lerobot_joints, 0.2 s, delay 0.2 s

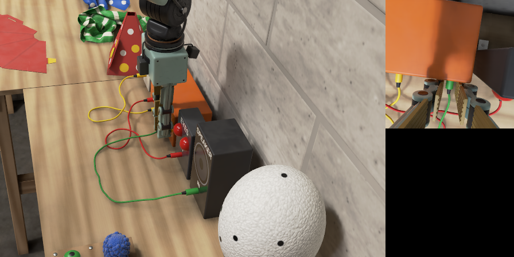R joints -32 58 85 -2 36 35, 797 479 57, 3 0 -100, -1 -100 0, 23. Torso joints 162. Camera 465 -554 912, 29 73 -62, 95 -31 9
{"j1.pos": -32.5, "j2.pos": 57.6, "j3.pos": 84.8, "j4.pos": -2.1, "j5.pos": 36.1, "j6.pos": 34.5, "grip.pos": 13, "t1.pos": 162.2}

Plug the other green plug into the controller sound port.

{"j1.pos": -32.6, "j2.pos": 57.0, "j3.pos": 85.5, "j4.pos": -2.2, "j5.pos": 35.9, "j6.pos": 34.7, "grip.pos": 20, "t1.pos": 162.2}
